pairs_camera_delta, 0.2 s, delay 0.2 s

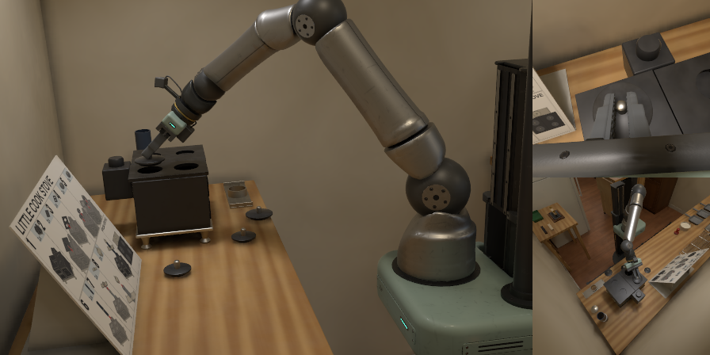R -276 -61 1526, -68 68 28, 9 -29 95, 12. Base. Camera 606, -5 -95 -30

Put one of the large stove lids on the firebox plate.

position x=-2 y=+1 z=+2 rotation rx=+0.1 ry=-0.1 rz=+0.1 grip=-12
